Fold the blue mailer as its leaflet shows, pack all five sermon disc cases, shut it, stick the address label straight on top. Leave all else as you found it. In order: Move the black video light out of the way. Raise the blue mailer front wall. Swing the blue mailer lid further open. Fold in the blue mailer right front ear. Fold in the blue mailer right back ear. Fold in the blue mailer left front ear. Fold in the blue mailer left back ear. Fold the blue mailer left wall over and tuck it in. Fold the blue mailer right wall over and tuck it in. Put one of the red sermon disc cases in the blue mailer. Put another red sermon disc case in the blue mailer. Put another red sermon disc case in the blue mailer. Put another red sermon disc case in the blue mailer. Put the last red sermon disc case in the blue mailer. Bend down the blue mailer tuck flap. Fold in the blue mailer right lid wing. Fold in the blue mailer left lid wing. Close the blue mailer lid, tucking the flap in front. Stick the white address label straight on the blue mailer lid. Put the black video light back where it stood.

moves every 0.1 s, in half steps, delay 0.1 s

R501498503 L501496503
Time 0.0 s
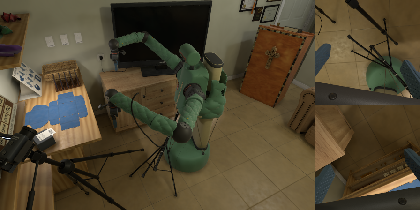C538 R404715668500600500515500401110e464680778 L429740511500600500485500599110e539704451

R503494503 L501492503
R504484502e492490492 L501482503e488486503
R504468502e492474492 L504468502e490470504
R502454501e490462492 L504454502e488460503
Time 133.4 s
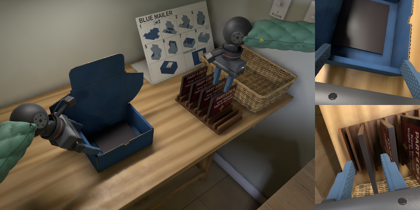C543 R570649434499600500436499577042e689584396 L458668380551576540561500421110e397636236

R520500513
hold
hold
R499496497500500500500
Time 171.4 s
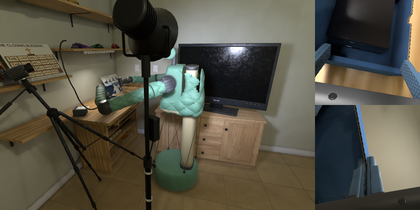C519 R364602740408521467476403506004e502600848 L364641705517576562597500474110e402608554

R508474506490500463500 L479438448485500505500
R525464511491500461508 L475426424479500507463e496438480
R538454519491500461500 L474426420477500506500e495436485
R532458532492502463500 L462424435475500506488e489440504
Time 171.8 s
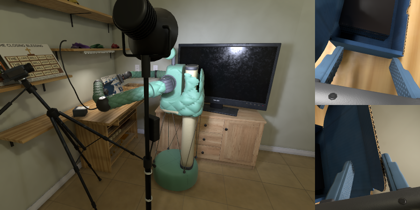C519 R367597742416542465452413513044e501586850 L358629694514583554597500474073e402600550

R511484545492508465500 L448426456474500504500e477444533
R494502552495512466500 L432426478474500504493e468440555
R490508554495514466500e487476494 L425434502477500506500e462442576
R490506554495514466503 L433442520478500505496
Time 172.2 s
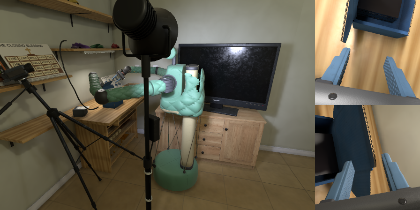C519 R369594751427560467433429521044e504575851 L346614686511592538597499474054e399587553

R494500552496514468500 L456458538482500504500
R496504550496514468500 L478478537487500504500
R496502550496514468500 L494490521
R492506545497512465500
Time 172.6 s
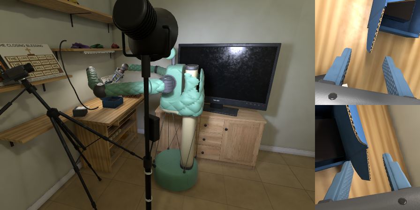C519 R367596763440575471420448531047e503570851 L338607692509596528597499474050e393578567

R490510539497512465500
R487516532499506466503
R489520525501498466500e447490473
R489524516501492466500
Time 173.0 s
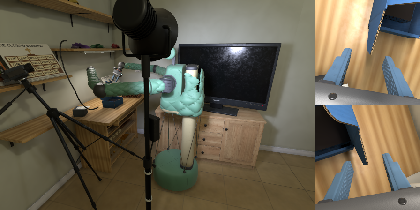C519 R364599771459587473412470537047e498568848 L338607693508596527597499474050e393577568

R487526511502488468500
R485530507503488465500
R485530505503488465500
R489524504503490472500
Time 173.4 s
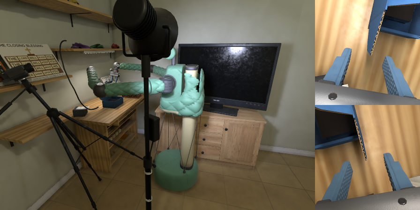C519 R361605774484594471405492529050e487566843 L338607693508596527597499474050e393577568

hold
hold
hold
hold
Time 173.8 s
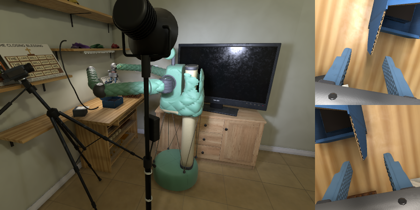C519 R360608775493596472403501526050e481566839 L338607693508596528597499474050e393577568

R501498497500500500500
hold
L499502498
hold
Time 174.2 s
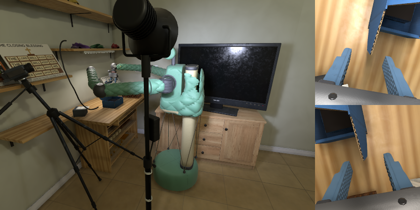C519 R360608775493596472403501526050e481567839 L338607693508596528597499474050e393577568

hold
hold
R504516492501502502500 L508516504501500502500
R506536485502502506500 L511536509501502504500
R507550483503502508500 L513550513502502506500
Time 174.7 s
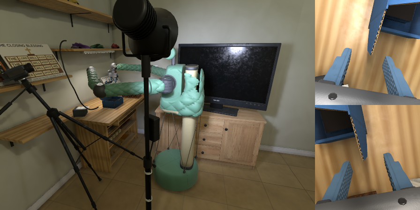C519 R360609774493596472404501526050e481567839 L338609693508596528597500474050e393578568

R505544484501502508460 L512544511504502507460e499522504
R505528490501502504460 L511528507504502505460e498514507
R503508495501500502460 L506506500501500502460e497512511
R501496497500500500460 L502496499500500500467e495508516
